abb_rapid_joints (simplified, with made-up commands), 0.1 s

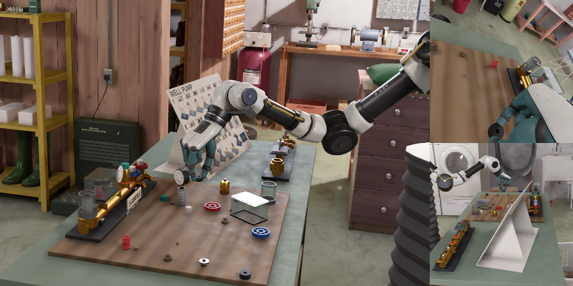R joints 27 31 89 41 -80 -16, 549 -393 1011, 1 -1 -100, 96 28 0, 6, tips 15 33 124, 15 63 125, 6 44 63, -10 41 57, -21 41 51. Torso joints 446. Base. Camera 1060 825 1482, -39 -87 -28, -92 40 4
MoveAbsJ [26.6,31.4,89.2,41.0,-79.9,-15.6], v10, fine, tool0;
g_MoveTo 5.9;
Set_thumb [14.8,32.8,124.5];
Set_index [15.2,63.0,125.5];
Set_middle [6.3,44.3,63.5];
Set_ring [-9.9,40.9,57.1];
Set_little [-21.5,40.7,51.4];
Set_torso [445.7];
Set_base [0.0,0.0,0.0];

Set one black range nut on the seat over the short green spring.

MoveAbsJ [26.1,35.1,89.9,50.5,-81.8,-23.5], v400, fine, tool0;
g_MoveTo 0.0;
Set_thumb [16.3,50.6,118.5];
Set_index [18.0,45.2,119.6];
Set_middle [6.3,44.7,63.2];
Set_ring [-10.5,41.3,56.7];
Set_little [-21.1,40.8,51.1];
Set_base [0.0,0.1,0.0];
